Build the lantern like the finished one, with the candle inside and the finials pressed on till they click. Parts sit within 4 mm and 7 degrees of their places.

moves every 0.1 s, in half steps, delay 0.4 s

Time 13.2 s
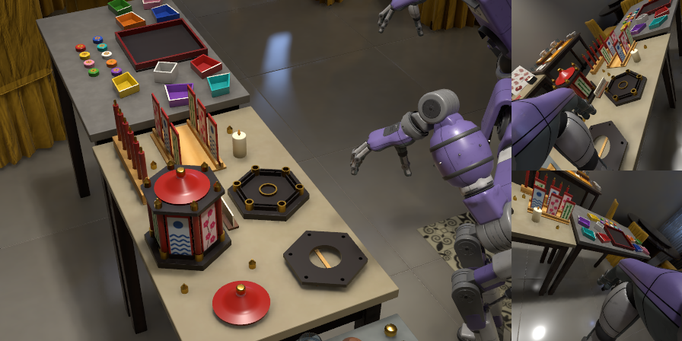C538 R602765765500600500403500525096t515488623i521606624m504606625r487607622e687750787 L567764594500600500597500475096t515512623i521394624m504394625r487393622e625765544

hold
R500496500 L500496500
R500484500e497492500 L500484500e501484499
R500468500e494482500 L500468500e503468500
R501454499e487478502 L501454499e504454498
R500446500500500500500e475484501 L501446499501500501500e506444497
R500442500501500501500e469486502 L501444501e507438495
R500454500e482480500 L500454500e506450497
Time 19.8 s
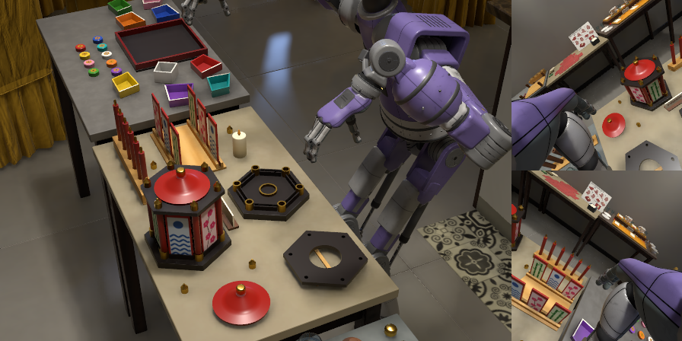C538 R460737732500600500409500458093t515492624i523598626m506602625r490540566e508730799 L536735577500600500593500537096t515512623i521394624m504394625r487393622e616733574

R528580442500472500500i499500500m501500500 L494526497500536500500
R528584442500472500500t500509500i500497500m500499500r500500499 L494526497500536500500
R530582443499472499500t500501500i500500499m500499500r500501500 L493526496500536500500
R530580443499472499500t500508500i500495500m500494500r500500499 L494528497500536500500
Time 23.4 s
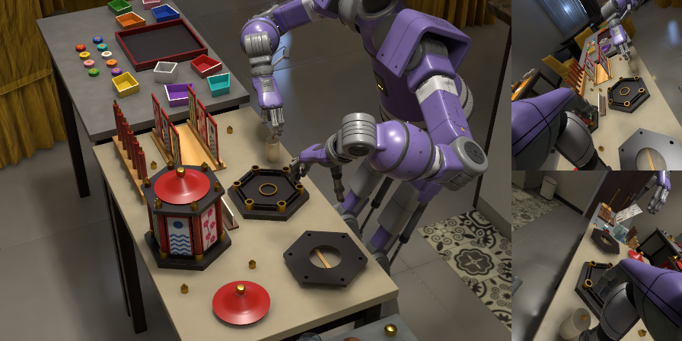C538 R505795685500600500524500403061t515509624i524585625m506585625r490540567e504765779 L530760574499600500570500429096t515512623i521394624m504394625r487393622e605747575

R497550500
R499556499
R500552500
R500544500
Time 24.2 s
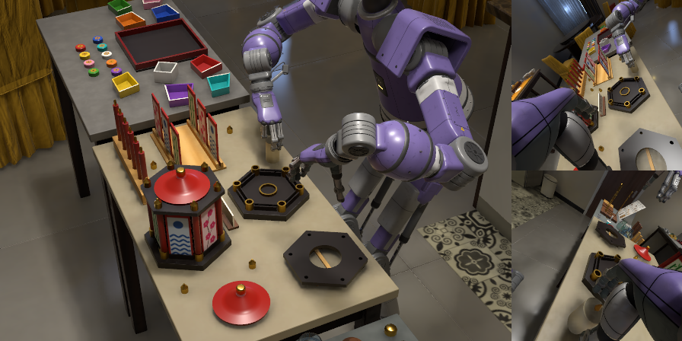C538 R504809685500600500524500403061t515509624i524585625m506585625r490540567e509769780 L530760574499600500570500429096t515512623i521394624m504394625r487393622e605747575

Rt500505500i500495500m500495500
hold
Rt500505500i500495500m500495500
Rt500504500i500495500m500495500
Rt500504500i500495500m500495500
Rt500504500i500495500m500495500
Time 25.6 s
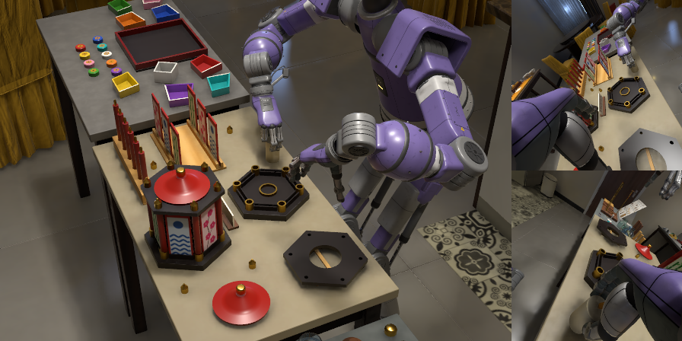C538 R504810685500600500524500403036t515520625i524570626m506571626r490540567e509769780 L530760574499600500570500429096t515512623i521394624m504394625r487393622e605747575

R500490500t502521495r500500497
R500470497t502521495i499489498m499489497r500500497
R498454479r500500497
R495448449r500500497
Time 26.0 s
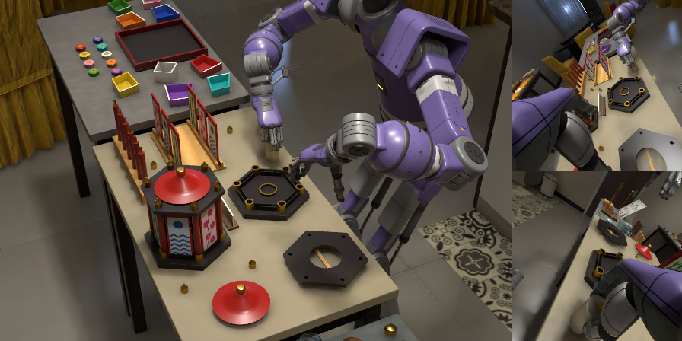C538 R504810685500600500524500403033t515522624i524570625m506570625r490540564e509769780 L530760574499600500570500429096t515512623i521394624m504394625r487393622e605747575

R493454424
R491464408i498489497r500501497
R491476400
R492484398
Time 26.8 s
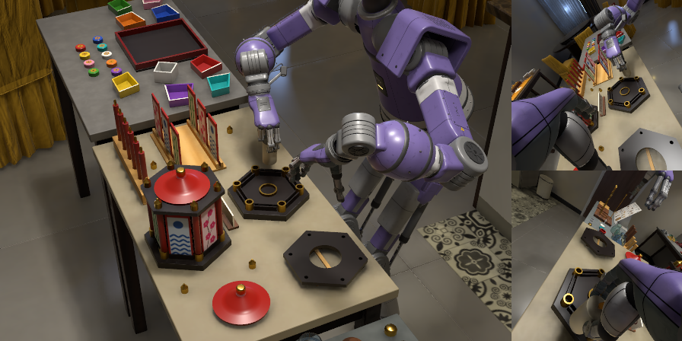C538 R502797663500600500524500403032t515522624i523569626m505569625r490541557e499773758 L530760574499600500570500429096t515512623i521394624m504394625r487393622e605747575

R499532486
hold
hold
hold
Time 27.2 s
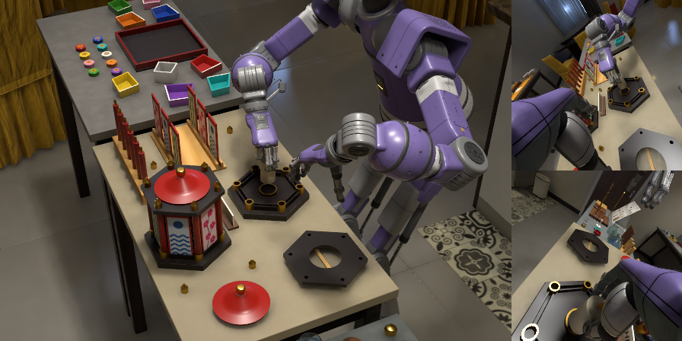C538 R501798644500600500524500403032t515522624i523569626m505569625r490542557e496774737 L530760574499600500570500429096t515512623i521394624m504394625r487393622e605747575

R500506497
R501510499
R501516499
R500520500
R500516500
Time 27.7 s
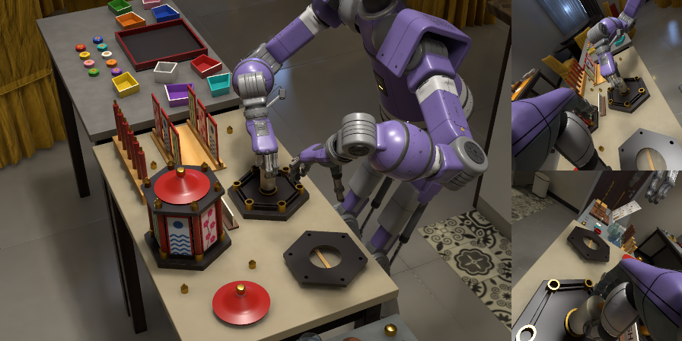C538 R501801643500600500524500403032t515522624i523569626m505569625r490543556e497775736 L530760574499600500570500429096t515512623i521394624m504394625r487393622e605747575

hold
hold
Rt501516496i499492498m500492497
Rt500506499i500497499m500497499
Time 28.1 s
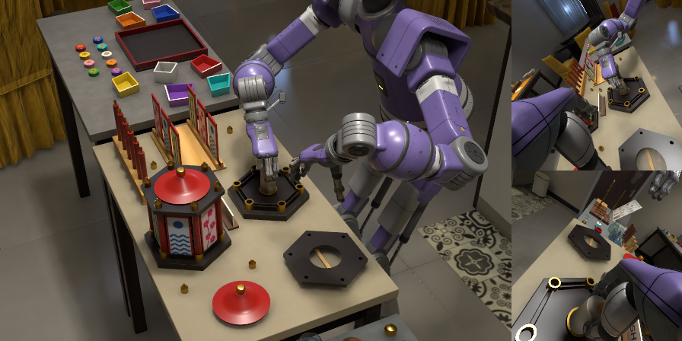C538 R501805643500600500524500403032t515522624i523569626m505569625r490543556e499777736 L530760574499600500570500429096t515512623i521394624m504394625r487393622e605747575

Rt500499500i500501500m500501500
Rt500499500
Rt500499500i500502500m500502500
Rt500498500i500503500m500502500
Rt500495500i500507500m500507500r500499502
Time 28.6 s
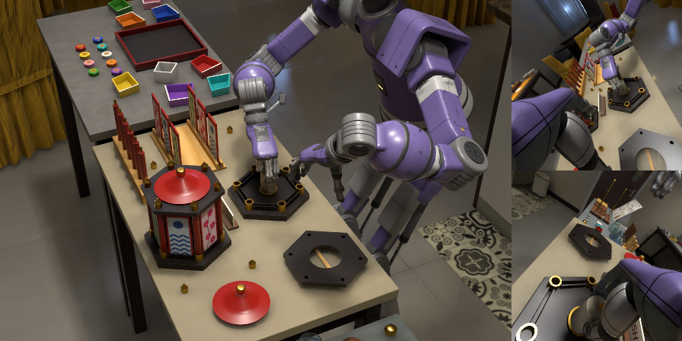C538 R501805643500600500524500403035t515520624i524570625m505570625r490543556e499777736 L530760574499600500570500429096t515512623i521394624m504394625r487393622e605747575

Rt500492500i500510500m500510500r500499505
Rt500495500r500499505
Ri500504500m501504500r500499506
Rr500499505
Rr500499504
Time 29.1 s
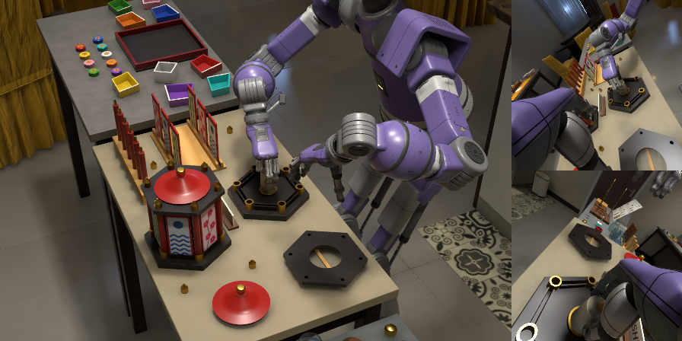C538 R501805643500600500524500403044t515516624i523576626m506575625r490542557e499777736 L530760574499600500570500429096t515512623i521394624m504394625r487393622e605747575

R500498500
R500480500
R499456499r500500501
R487430499500504500500
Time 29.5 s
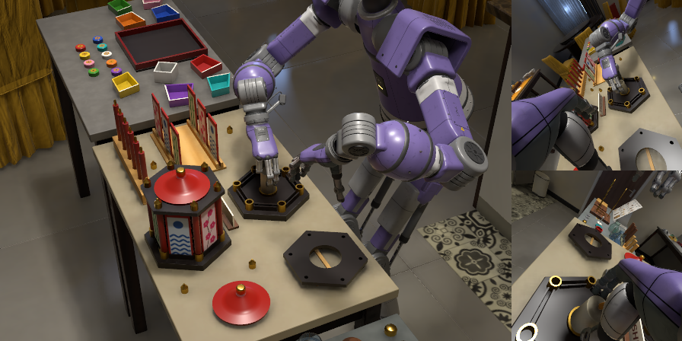C538 R501805643500600500524500403054t515512624i524581626m506581625r490541564e499777736 L530760574499600500570500429096t515512623i521394624m504394625r487393622e605747575

R472418501500510500500
R442430502500520500500
R416450500500530500500
R402466501501536499500
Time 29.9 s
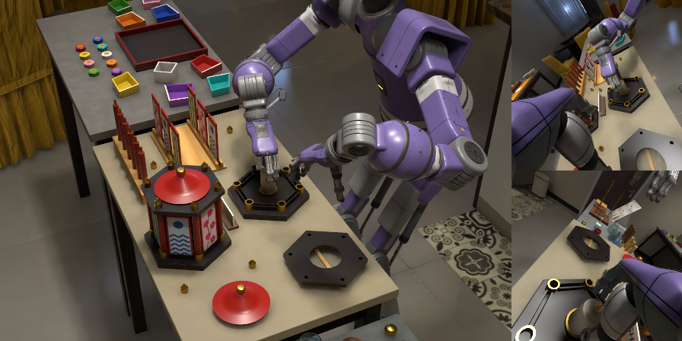C538 R501799642500600500524500403054t515512624i524581626m506581625r490540566e496773735 L530760574499600500570500429096t515512623i521394624m504394625r487393622e605747575

R400466501500536500500
R402466501500536500500
R402468501500536500500
R398468500499538501500
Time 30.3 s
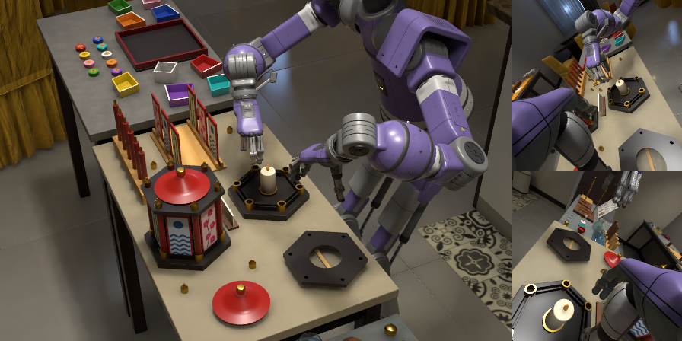C538 R489787643500600500510500401054t515512624i524581626m506581625r490540566e492768734 L530760574499600500570500429096t515512623i521394624m504394625r487393622e605747575

R400468501500538503500
R400472501501538501500
R400480501500536500500
R401492499499536501500
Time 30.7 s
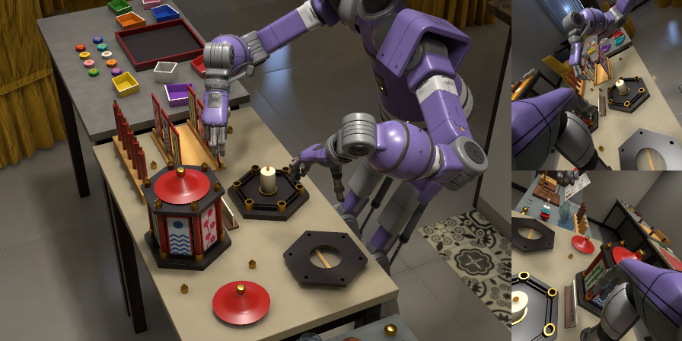C538 R468779643501600500483500401054t515512624i523581626m506581625r490540566e488762732 L530760574499600500570500429096t515512623i521394624m504394625r487393622e605747575

R400502501500536503500
R402514501500536503500
R405522501500534503500
R422524500500530503500
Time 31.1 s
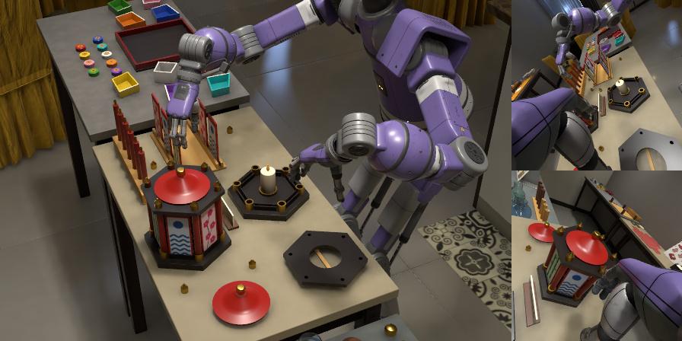C538 R447774643501600500458501409054t515512624i523581626m506581625r490540566e485755727 L530760574499600500570500429096t515512623i521394624m504394625r487393622e605747575

R446520500500520503500
R473512500500510503500
hold
R499502499
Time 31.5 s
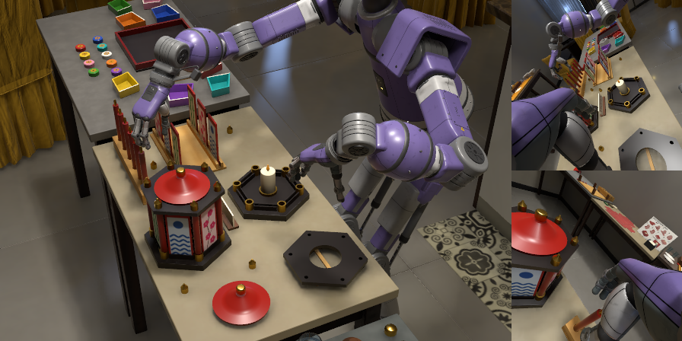C538 R426776643501600500435500424054t515512624i523581626m506581625r490540566e484748719 L530760574499600500570500429096t515512623i521394624m504394625r487393622e605747575

R500502500500500500500
hold
R500502500t500503500i500497500m500497500
R500514500t500509500i500492500m500491500
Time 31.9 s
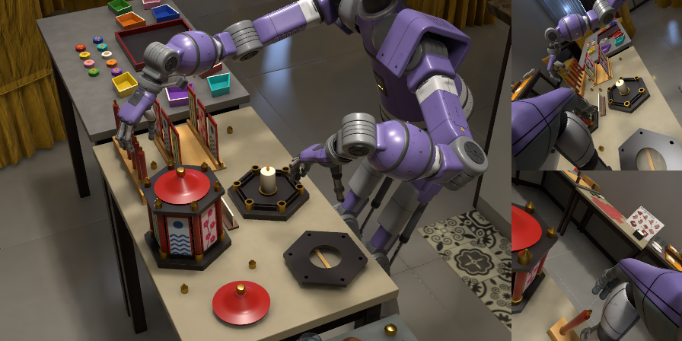C538 R419778643500600500428500430054t515512624i523581626m506581625r490540566e484745715 L530760574499600500570500429096t515512623i521394624m504394625r487393622e605747575

R500528497t500512500i500488500m500488500
R500542497t500502500i500499500m500499500
R500546497t501507499i500497499m500497499r500500498
R501544499t500502500i500496500m500497500r500499500
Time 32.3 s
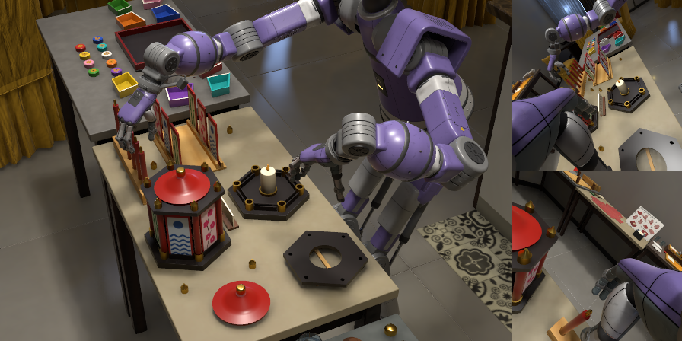C538 R419780643500600500428500430048t515515624i523578626m506578626r490540566e484746715 L530760574499600500570500429096t515512623i521394624m504394625r487393622e605747575

R500534500t500503500i500495500m500495500
R500520500i500501500m500499500r500500501
Rt500507499i500498499m500497499r500501499
Rt500501500i500499500m500499500r500501500
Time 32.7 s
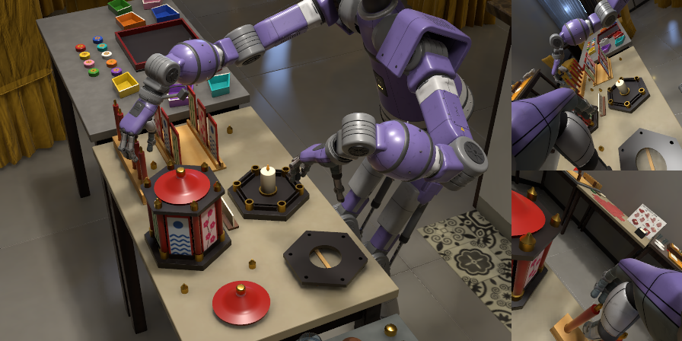C538 R419789643500600500428500430032t515524624i524571625m506571625r490540565e485749714 L530760574499600500570500429096t515512623i521394624m504394625r487393622e605747575

Rt500504499i500496499m500497499r500500499
Rt500500501i500499500m500498500r500500501
Rt500503500i500497500m500496500
Ri500498501
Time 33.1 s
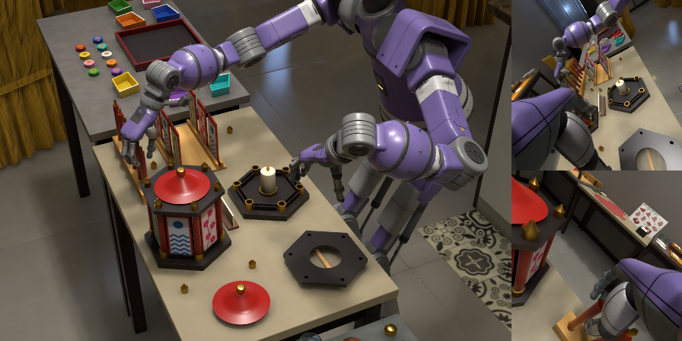C538 R419791643500600500428500430026t515527624i524569625m506568625r490541565e486751714 L530760574499600500570500429096t515512623i521394624m504394625r487393622e605747575

Rt500504500i500497500m500496500
Ri500496500m500496500
Rt500503500i500495500m500496500
Rt500504500m500496500
Ri500496500m500496500
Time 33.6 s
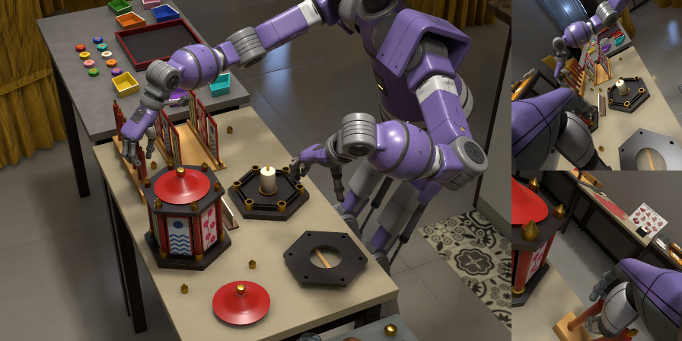C538 R419791643500600500428500430021t515529624i524566625m506564625r490540566e486751714 L530760574499600500570500429096t515512623i521394624m504394625r487393622e605747575

Rt500499500i500495500m500501500
Ri500495500m500501500
Ri500495500
Rt500505499i500499499m500498499r500500499
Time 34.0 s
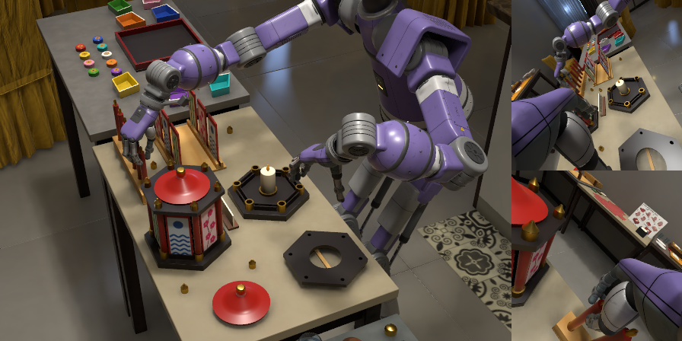C538 R419791643500600500428500430013t515533624i524561625m506560625r490541566e486750714 L530760574499600500570500429096t515512623i521394624m504394625r487393622e605747575

Rt500509498i499499499m500496499r500500497
Rt500507499
R500496500t500506499i499498499r500500497
R500480500t500507498i500497499m499495498r500500497
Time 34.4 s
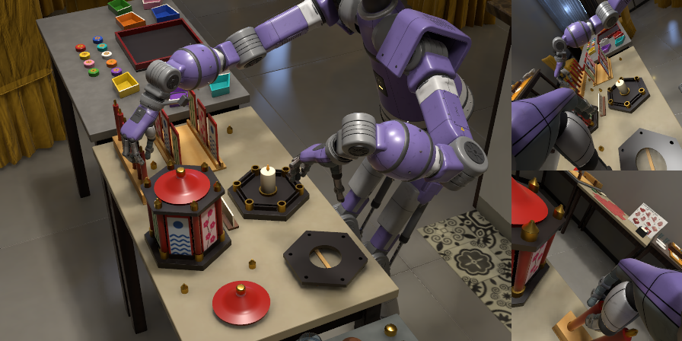C538 R419791643500600500428500430012t515531624i524556626m506560625r490541566e486750714 L530760574499600500570500429096t515512623i521394624m504394625r487393622e605747575

R500460500r500500497e490480508
R506440500t500509498i500496499m500494498r500500497
R515430498i499497499m500493498r500500497
R551436492t500509497m500493497
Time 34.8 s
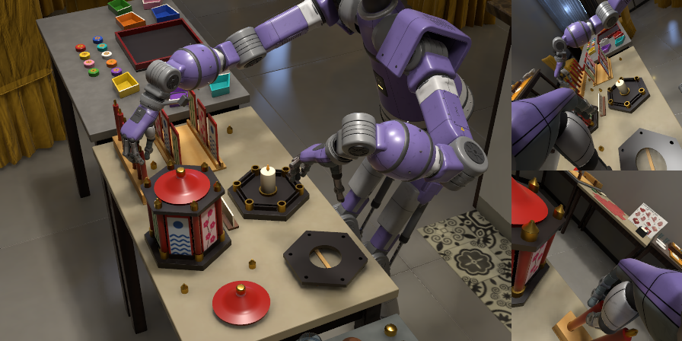C538 R419791643500600500428500430009t515534624i523556625m507560626r490541563e486750714 L530760574499600500570500429096t515512623i521394624m504394625r487393622e605747575

R584450484r500501498
R602466482500500500500t500510497r500501498
R612470480t500511497i499497499m500493497
R612474480t500512496i499496499m500492497r500501499
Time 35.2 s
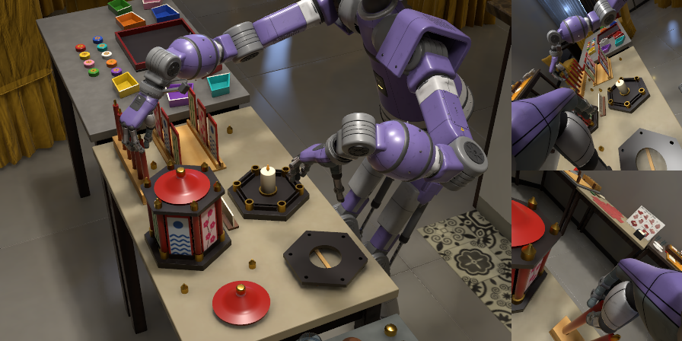C538 R421778642500600500428500430008t515535625i523555625m506559626r490541559e484747717 L530760574499600500570500429096t515512623i521394624m504394625r487393622e605747575

R612472480500500500500
R614474479r499501499e505506488
R614472479e495484490
R614472479e487462491
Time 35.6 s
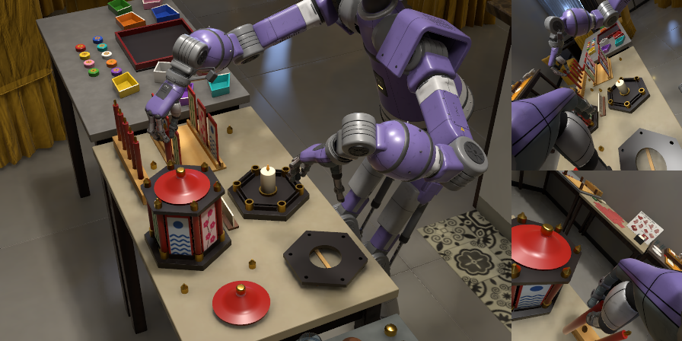C538 R440771639499600499428499430007t515535624i523555625m506559625r490542557e485752720 L530760574499600500570500429096t515512623i521394624m504394625r487393622e605747575

R614472479e484446488
R615478483500500500500e485440484
R614488490e489442479
R613502500e493444481 L500500500
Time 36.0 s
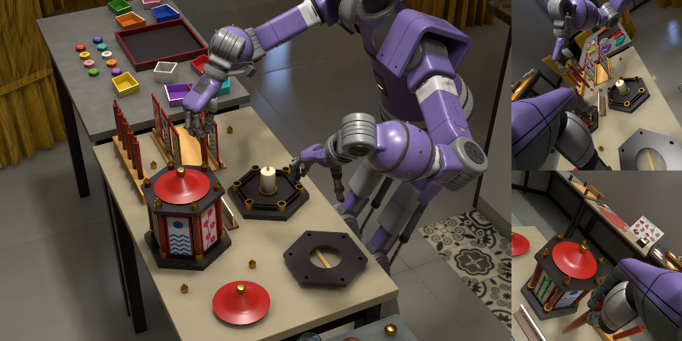C538 R466764634498600499428498431007t515535624i523555625m507559626r489543556e484750718 L530760574499600500570500429096t515512623i521394624m504394625r487393622e605747575

R614514508e495444482
R607530521i500497499m499491496e496450483
R599546530e499462483
R594558536e506486478
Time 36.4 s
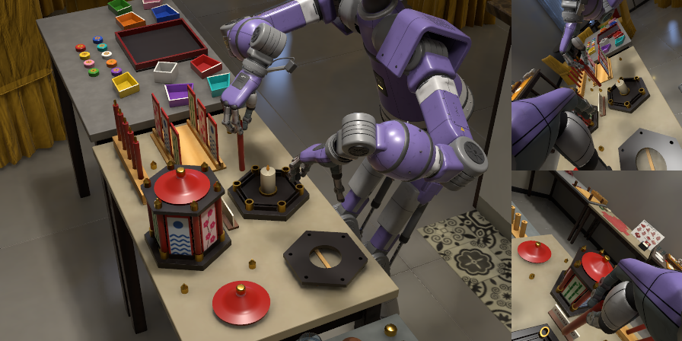C538 R490760632497600499428497431007t515535624i523554625m507559626r489543556e482738715 L530760574499600500570500429096t515512623i521394624m504394625r487393622e605747575

R581560536500500500500e509494475
R554560524e508508483
R526554513e505516491
R509534502
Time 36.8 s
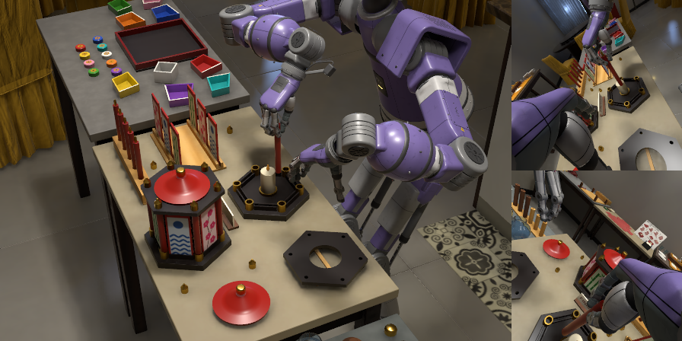C538 R512768637497600499428497431007t515535624i524554625m506559626r489543556e482730711 L530760574499600500570500429096t515512623i521394624m504394625r487393622e605747575

hold
hold
hold
hold
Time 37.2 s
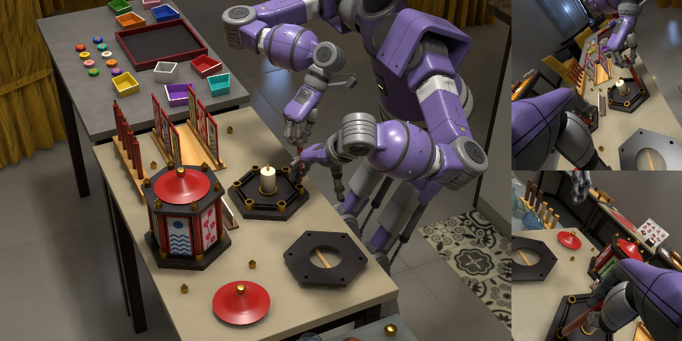C538 R522780641497600499428497431007t515535624i524554625m506559626r489543556e483733708 L530760574499600500570500429096t515512623i521394624m504394625r487393622e605747575

R497498497
R494498495
hold
hold
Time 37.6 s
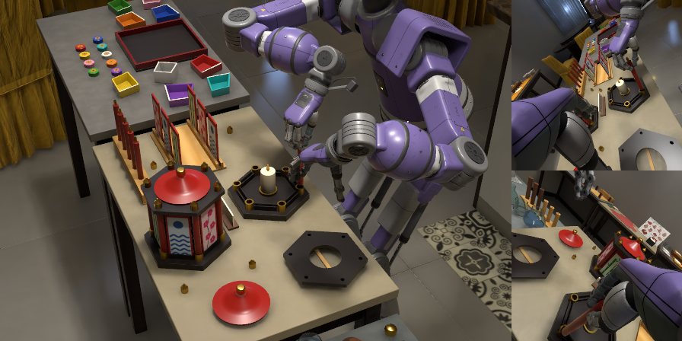C538 R522780641497600499428497431007t515535624i524554625m506559626r489543556e483733708 L530760574499600500570500429096t515512623i521394624m504394625r487393622e605747575

hold
Ri499498499m499490495
R499500499
hold
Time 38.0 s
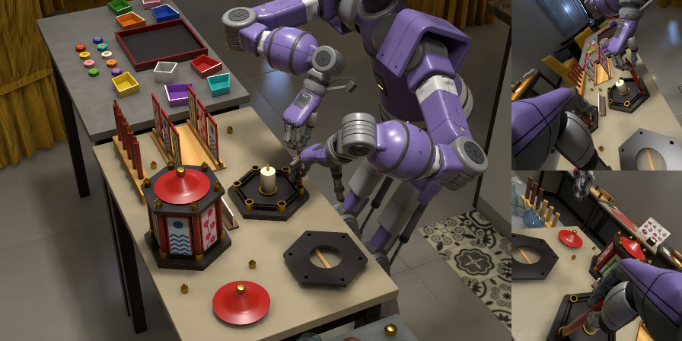C538 R522780640497600499428497431007t515535624i524554625m506559626r489543556e483733708 L530760574499600500570500429096t515512623i521394624m504394625r487393622e605747575

hold
hold
R506504500
R508508500
R506510500
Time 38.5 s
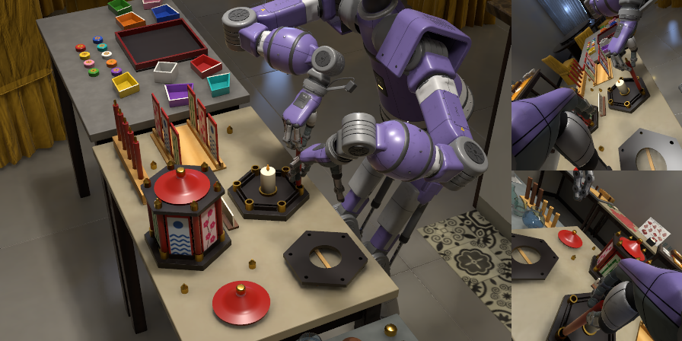C538 R521780640497600499428497431007t515535624i523555625m506559625r489543556e483733708 L530760574499600500570500429096t515512623i521394624m504394625r487393622e605747575

R500510500
R500516500
R500524500
R500526500
R500524500t499511496i500498499
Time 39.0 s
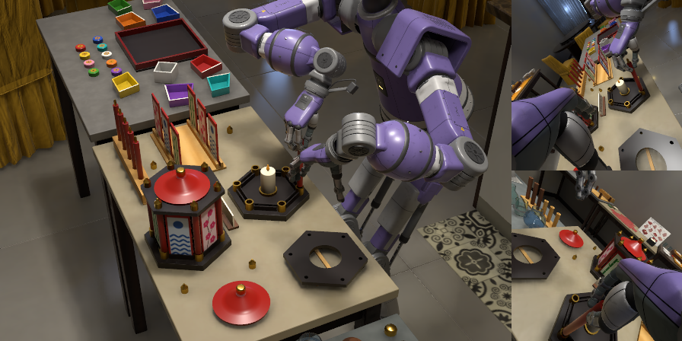C538 R522781640497600499428497431007t515535624i523555625m506559625r489543556e484734707 L530760574499600500570500429096t515512623i521394624m504394625r487393622e605747575

R500514500
Rt498509497i500499500m500492496
Rt498508498
hold
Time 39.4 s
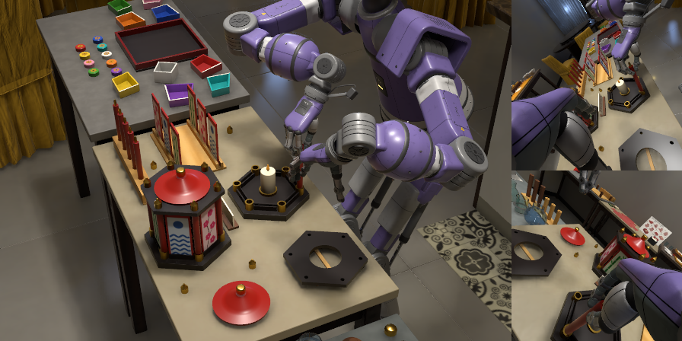C538 R522786640497600499428497431007t515535624i523555625m506559625r489543556e484736708 L530760574499600500570500429096t515512623i521394624m504394625r487393622e605747575

Rt499506499i500500499m500494498
Rt500502499i500501500m500498499
Rt500500499m500501500
Rt500499500i500501501m500501500
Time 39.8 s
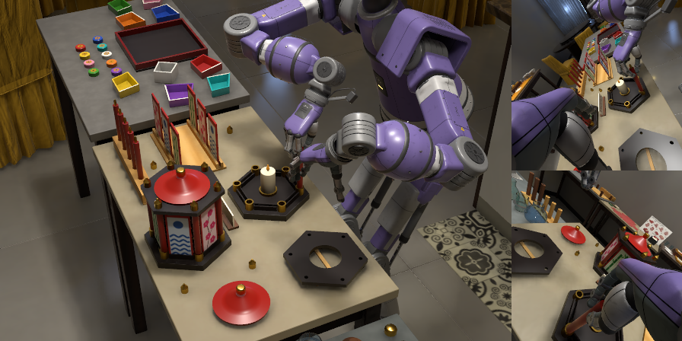C538 R522787640497600499428497431007t515534624i524555625m506559625r489543556e484737708 L530760574499600500570500429096t515512623i521394624m504394625r487393622e605747575

Rt500499500i500502500m500502500
Rt500498500i500503500m500502500
Rt500495500i500508500m500505500r500499502
Rt500493500i500510500m500507500r500499505
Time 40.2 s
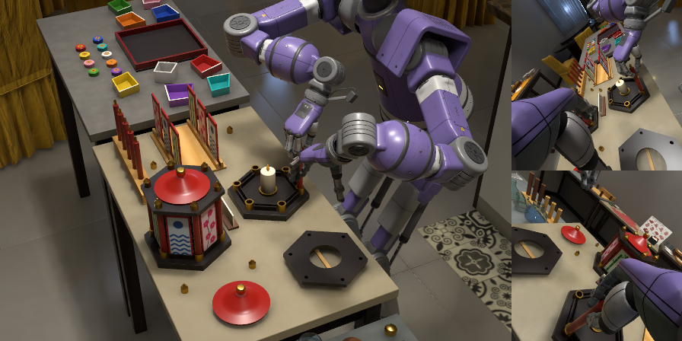C538 R522787640497600499428497431010t515533624i524556625m506560626r489543556e484737708 L530760574499600500570500429096t515512623i521394624m504394625r487393622e605747575

Ri500508500r501499505
Ri500505500r501499506
Rr500499505
Rr500499504
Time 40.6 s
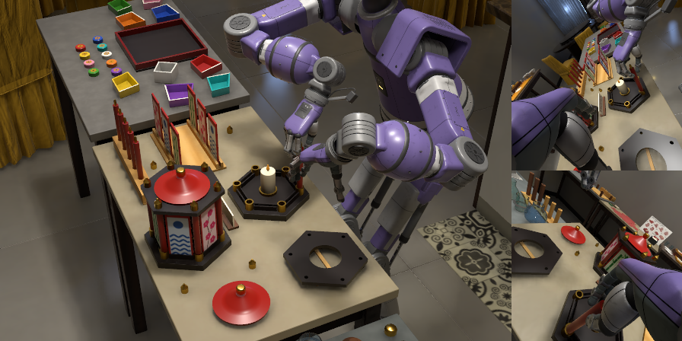C538 R522787640497600499428497431018t515529624i524561625m506564626r489542557e484737708 L530760574499600500570500429096t515512623i521394624m504394625r487393622e605747575

R500498500
R500480500r500500501
R499456501r500500501
R487432502e490456508
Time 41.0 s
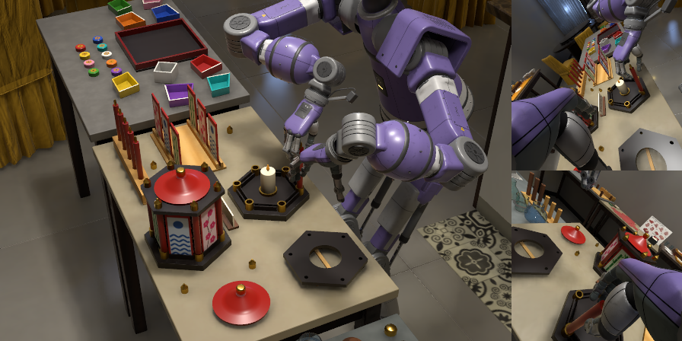C538 R522787640497600499428497431028t514525624i524568625m506569626r490541564e484737708 L530760574499600500570500429096t515512623i521394624m504394625r487393622e605747575

R469422504e486446522
R437446507e479462551
R409482512e474486576
R392500515501500499500e478498588
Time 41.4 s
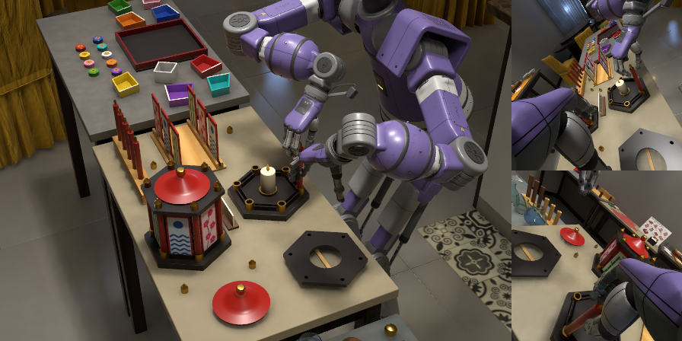C538 R522781640497600499428497430028t514525624i524568625m506569626r490540566e483732708 L530760574499600500570500429096t515512623i521394624m504394625r487393622e605747575

R390504514e484500583
R390504514e491500573
R390506514e495502565
R389506516e497502557
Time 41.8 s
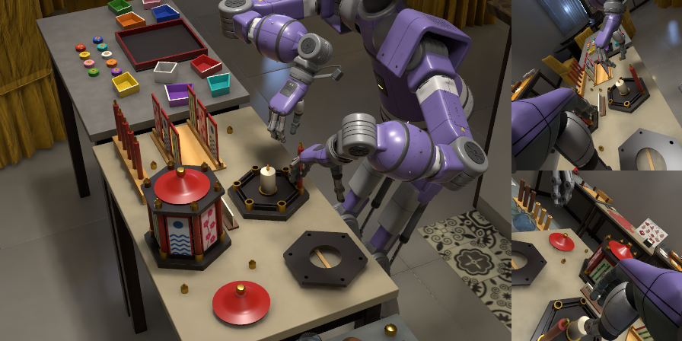C538 R510772642497600499428497431028t514525624i524568625m506569626r490540566e480728717 L530760574499600500570501429096t515512623i521394624m504394625r487393622e605747575

R393506514499500499500e499500545
R393506514
R390504514500500500500
R393506514
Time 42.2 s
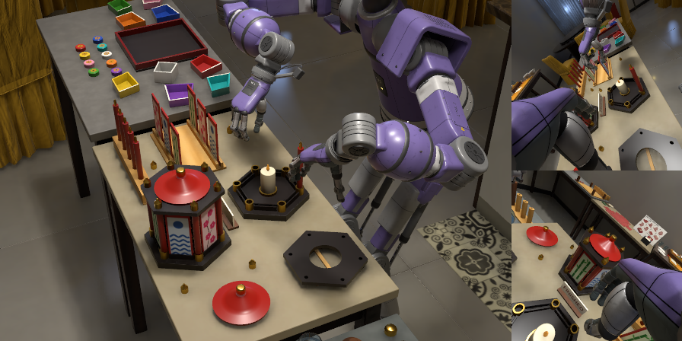C538 R484773645498600500428498430028t514525624i524568625m506569626r490540566e477728736 L530760574499600500570501429096t515512623i521394624m504394625r487393622e605747575

R390504514
R393504514500500500500
R390504514e500496492
R393506514e499496480
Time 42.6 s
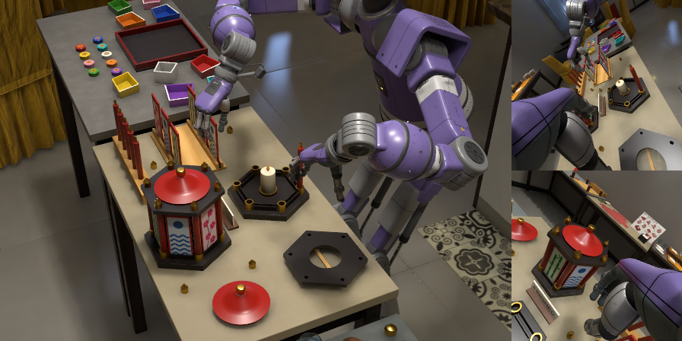C538 R460774648499600500428499430028t514525624i524568625m506569626r490540566e477728742 L530760574499600500570500429096t515512623i521394624m504394625r487393622e605747575

R390506514e498500469
R392510513500500500500
R400518512
R434540508
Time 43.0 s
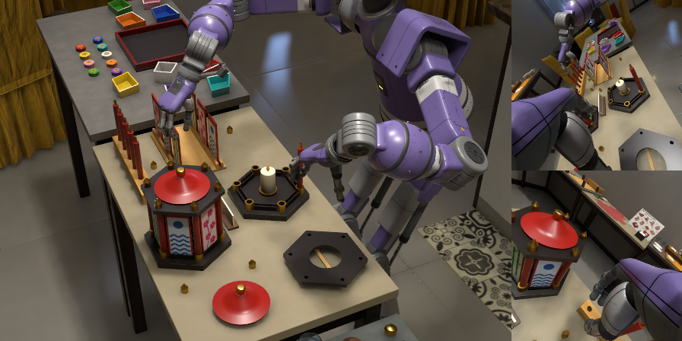C538 R437775651500600500429500430028t514525624i524568625m506569626r490540566e477728740 L530760574499600500570500429096t515512623i521394624m504394625r487393622e605747575

R469562504
R492566500
R499554499
R501530499
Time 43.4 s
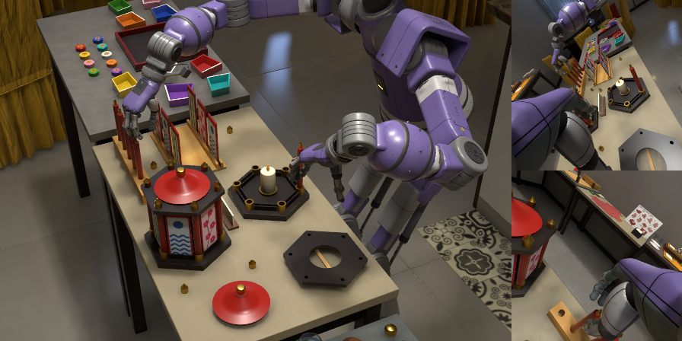C538 R418777654500600500429500430028t514525624i524568625m506569626r490540566e478729732 L530760574499600500570500429096t515512623i521394624m504394625r487393622e605747575

R500510500
hold
hold
Rt501503500i500498500m500497500
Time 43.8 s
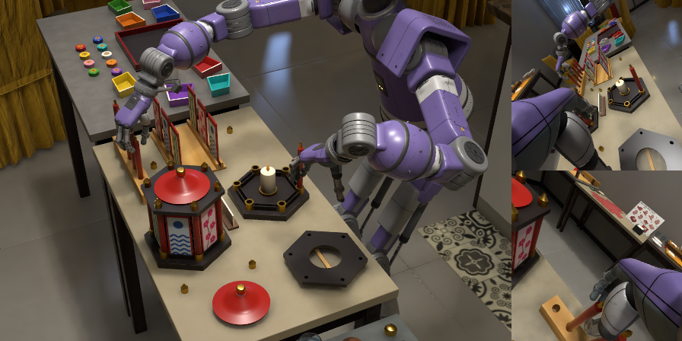C538 R414790654500600500429500430028t514525624i524568625m506569626r490540566e479736728 L530760574499600500570500429096t515512623i521394624m504394625r487393622e605747575

Rt501505500i500496500m500494500
hold
Rt500504500i500496500m500494499
Rt500504500i500496500m500494499
Ri500496500m500495500
